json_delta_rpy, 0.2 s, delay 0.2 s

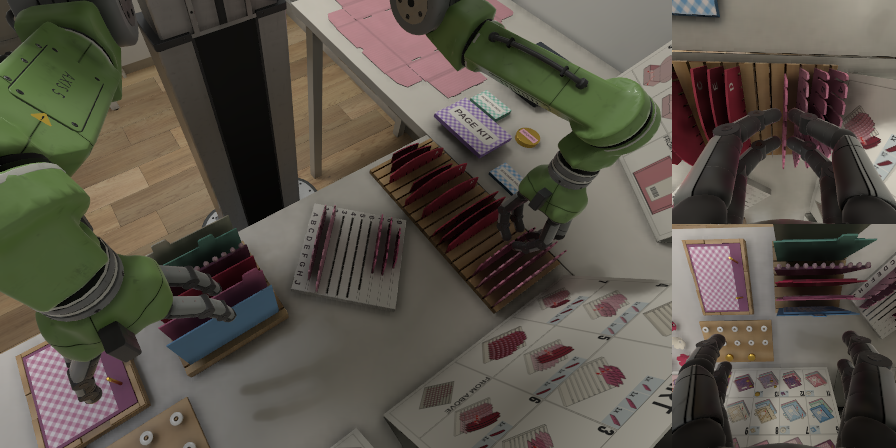R 453 -323 230, 0 0 -100, 0 100 0, 126, tips 18 -74 147, 18 74 147, -18 74 147, -18 -74 147. L 559 235 70, 6 -11 -99, 100 0 6, 6, tips 19 11 146, 18 -11 146, -18 -11 147, -18 11 146. Base. Camera 643 -239 654, -41 31 -86, 56 83 4

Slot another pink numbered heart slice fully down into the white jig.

{"left": {"position": {"x": 1.0, "y": -0.1, "z": -1.3}, "grip": 0.01, "thumb": {"thumb_x": 0.0, "thumb_y": -3.7, "thumb_z": -0.1}, "index": {"index_x": 0.0, "index_y": 3.8, "index_z": -0.1}, "middle": {"middle_x": 0.0, "middle_y": 3.9, "middle_z": 0.4}, "ring": {"ring_x": 0.0, "ring_y": -3.6, "ring_z": 0.5}}}
